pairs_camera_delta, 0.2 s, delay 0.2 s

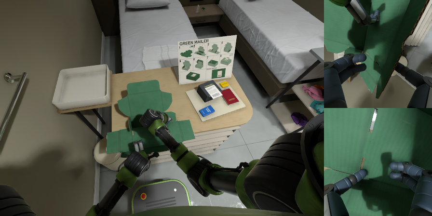R -6 126 936, -1 49 87, -82 50 -29, 46, tips 0 -32 129, 12 31 130, -12 31 131. L -110 220 814, -14 -28 95, 29 91 31, 50, tips 0 37 131, 12 -31 131, -12 -31 131. Base. Head -10 58. Camera 864, 0 -53 -85

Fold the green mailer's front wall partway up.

R: position x=+1 y=+8 z=+9 rotation rx=+0.1 ry=-0.1 rz=-0.2 grip=+2 thumb thumb_x=+0 thumb_y=+2 thumb_z=+1 index index_x=+0 index_y=+7 index_z=+6 middle middle_x=+0 middle_y=+0 middle_z=+0 | L: position x=-9 y=-54 z=+14 rotation rx=+1.3 ry=-0.5 rz=+0.0 grip=-18 thumb thumb_x=+0 thumb_y=-8 thumb_z=-3 index index_x=+0 index_y=+0 index_z=+0 middle middle_x=+0 middle_y=+0 middle_z=+0 | base forward=+0 left=+0 turn_left=+0.0 | head pan=+0.1 tilt=+0.0
